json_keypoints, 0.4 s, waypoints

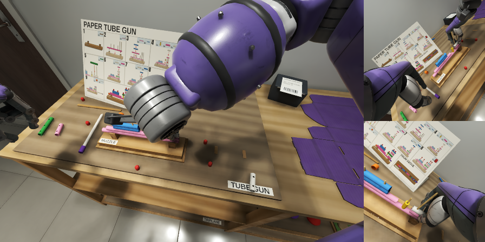R 419 -58 97, -1 -1 -100, 90 -43 -1, 8, tips 15 34 124, 24 58 125, 6 58 125, -11 43 56. L 440 256 192, 0 1 -100, -71 71 0, 11, tips 15 -28 125, 15 -66 126, 7 -43 74, -10 -40 66. Base. Head -15 49. Camera 179 -20 428, 63 -17 -75, -26 -97 0
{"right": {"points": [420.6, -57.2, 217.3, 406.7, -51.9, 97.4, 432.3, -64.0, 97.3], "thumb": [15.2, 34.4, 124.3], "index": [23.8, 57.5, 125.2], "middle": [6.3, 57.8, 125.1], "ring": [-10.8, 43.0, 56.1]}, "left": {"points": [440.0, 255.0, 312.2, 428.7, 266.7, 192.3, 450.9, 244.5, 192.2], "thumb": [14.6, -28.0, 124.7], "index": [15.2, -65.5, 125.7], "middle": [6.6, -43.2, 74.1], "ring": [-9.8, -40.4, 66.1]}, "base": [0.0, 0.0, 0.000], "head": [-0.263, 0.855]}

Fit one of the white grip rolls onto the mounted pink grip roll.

{"right": {"points": [420.6, -57.2, 217.6, 404.5, -50.9, 97.7, 434.6, -65.2, 97.6], "thumb": [14.9, 31.6, 124.8], "index": [23.8, 60.5, 125.5], "middle": [6.4, 60.9, 125.5], "ring": [-10.3, 42.6, 56.1]}, "left": {"points": [439.8, 254.8, 312.3, 428.4, 266.6, 192.4, 450.8, 244.2, 192.3], "thumb": [14.7, -27.3, 124.7], "index": [14.7, -65.9, 125.7], "middle": [6.6, -43.3, 74.3], "ring": [-9.8, -40.4, 66.2]}, "base": [0.0, 0.2, 0.000], "head": [-0.262, 0.854]}
